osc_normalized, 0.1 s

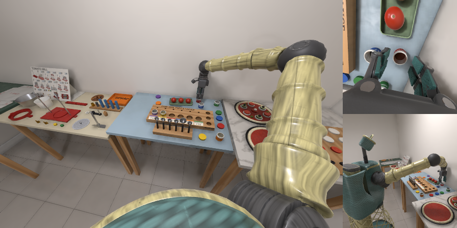R 790 -593 74, 0 0 -100, 82 -57 0, 58. Base. Head -24 41. Camera 127 -35 591, 69 -31 -66, -41 -91 0

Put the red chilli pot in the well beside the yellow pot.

[0.003, 0.002, -0.054, 0.001, 0.000, 0.014, -0.04, 0.000, 0.000, 0.000, 0.000, 0.000]
